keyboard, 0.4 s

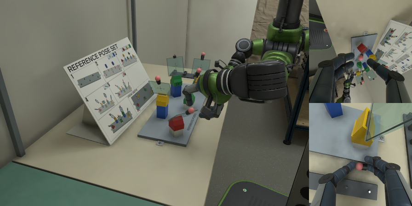R 271 531 1144, -59 79 19, 8 -18 98, 21, tips 0 -19 144, 12 17 146, -12 20 147. L 120 357 649, -23 79 57, -85 -45 28, 29, tips 0 24 145, 12 -22 147, -12 -23 147. Base. Camera 550, 0 47 88, 100 0 0

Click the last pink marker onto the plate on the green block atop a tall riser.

R> x21 thumb 0 12 -6 index 0 -11 -4 middle 0 -12 -5
